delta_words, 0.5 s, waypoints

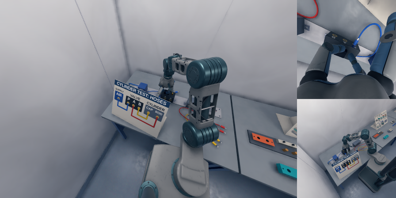R 137 613 539, 3 100 4, -76 0 65, 18, tips 0 -18 157, 125 0 137, 0 19 157, -124 0 138. Base. Camera 1544, 0 80 60, 100 0 0

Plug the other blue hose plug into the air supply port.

R right 104 down 11 away 75 tipnear 1 cw 34 tipleft 2 open 1t500500500i500500500m500500500r500500500 B500500500
